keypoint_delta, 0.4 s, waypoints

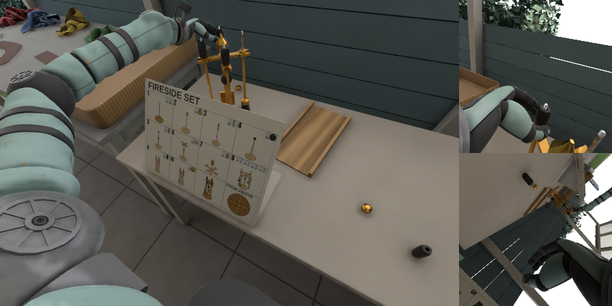R 572 369 11, 73 1 69, -69 5 73, 16, tips 13 25 105, 20 54 105, 6 53 105. L -64 296 677, 83 53 15, 17 1 -99, 32, tips 13 -17 104, 18 -62 105, 4 -61 105. Base. Head 32 44. Camera 598, -7 79 61, 100 9 0

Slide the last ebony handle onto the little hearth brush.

R500501500497498503503497497t500501500i500500500m500500500 L470472490502500485497500514t500507500i500493500m500492500 B500500500 E499500
